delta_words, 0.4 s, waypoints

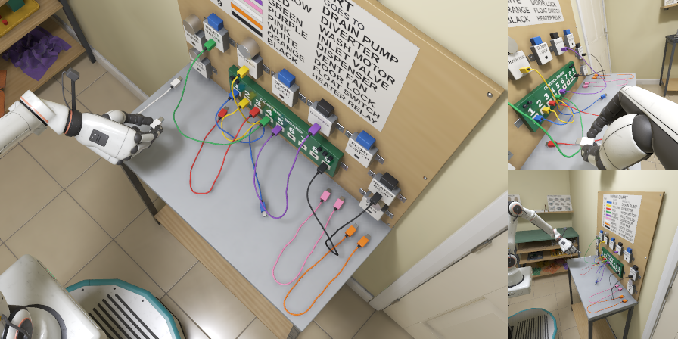R -280 1208 625, 47 71 52, 73 1 -68, 3, tips 21 50 176, 23 83 178, 10 64 89, -14 60 79, -31 60 72. Base. Camera 1368, -1 92 38, 100 1 0

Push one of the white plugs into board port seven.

R right 84 up 19 near 89 tipnear 1 cw 1 close 3t502517494i503483494m500500500r499500500l501500500 B500500500
